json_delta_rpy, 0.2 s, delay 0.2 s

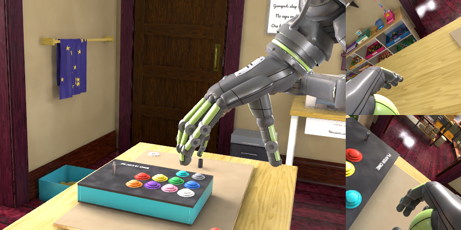R 478 -326 101, 0 1 -100, 97 -26 0, 26, tips 15 26 124, 24 67 125, 6 67 125, -10 40 66, -22 40 59. L 422 266 294, 0 0 -100, -100 0 0, 96, tips 15 12 123, 21 -106 124, 4 -106 125, -13 -107 122, -28 -104 102. Base. Camera 469 773 461, 6 -97 -23, -100 -8 5

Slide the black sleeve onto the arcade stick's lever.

{"right": {"position": {"x": -9.5, "y": -37.1, "z": -12.4}, "rotation": {"roll": 0.1, "pitch": 0.0, "yaw": -4.3}}}
